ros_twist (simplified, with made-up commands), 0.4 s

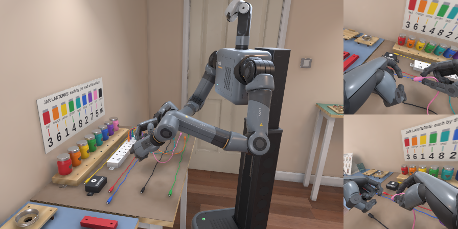R 546 114 146, 20 70 -69, 98 -20 8, 0, tips 24 41 122, 25 60 124, 6 44 75, -13 40 66. L 548 189 132, -9 -66 -74, -96 -14 25, 7, tips 17 -29 107, 25 -63 109, 6 -44 75, -13 -40 67. Base. Camera 597 1140 617, -17 -93 -31, -98 17 1

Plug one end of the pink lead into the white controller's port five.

right_twist: {linear: {x: 0.039, y: -0.132, z: 0.049}, angular: {x: -0.43, y: 0.10, z: -0.03}}
right_gripper: {position: 0.000}
right_thumb: {thumb_x: 0.000, thumb_y: 0.000, thumb_z: 0.000}
right_index: {index_x: 0.000, index_y: 0.000, index_z: 0.000}
right_middle: {middle_x: 0.000, middle_y: 0.000, middle_z: 0.000}
right_ring: {ring_x: 0.000, ring_y: 0.000, ring_z: 0.000}
left_twist: {linear: {x: -0.066, y: 0.164, z: -0.009}, angular: {x: 0.61, y: -0.16, z: -0.17}}
left_gripper: {position: 0.008}
left_thumb: {thumb_x: 0.000, thumb_y: 0.000, thumb_z: 0.000}
left_index: {index_x: 0.000, index_y: 0.000, index_z: 0.000}
left_middle: {middle_x: 0.000, middle_y: 0.000, middle_z: 0.000}
left_ring: {ring_x: 0.000, ring_y: 0.000, ring_z: 0.000}
cmd_vel: {linear: {x: 0.000, y: 0.000}, angular: {z: 0.000}}
